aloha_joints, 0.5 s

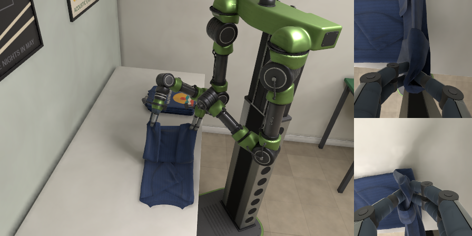R joints 2 -11 132 30 -91 119, 438 -196 248, 21 -11 -97, -46 -89 0, 2, tips 0 -16 144, 12 3 146, -12 2 147. L joints -56 -11 133 29 -90 122, 249 -95 252, 21 -11 -97, -46 -89 0, 2, tips 0 6 145, 12 -12 147, -12 -13 146. Torso joints 755. Base. Camera 813 953 1175, -33 -73 -59, -93 37 5
[-0.976, -0.199, 2.320, 0.500, -1.563, 2.121, 0.01, 0.000, 0.006, 0.145, 0.012, -0.012, 0.147, -0.012, -0.013, 0.146, 0.043, -0.191, 2.303, 0.528, -1.581, 2.076, 0.02, 0.000, -0.016, 0.144, 0.012, 0.003, 0.146, -0.012, 0.002, 0.147, 0.755, 0.000, 0.000, 0.000]

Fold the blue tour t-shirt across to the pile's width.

[-0.707, -0.292, 2.304, 0.640, -1.621, 1.888, 0.00, 0.000, -0.024, 0.125, 0.012, 0.015, 0.134, -0.012, 0.011, 0.134, -0.150, -0.109, 2.136, 0.447, -1.453, 2.209, 0.00, 0.000, 0.011, 0.129, 0.012, -0.020, 0.132, -0.012, -0.021, 0.132, 0.755, 0.000, 0.000, 0.000]
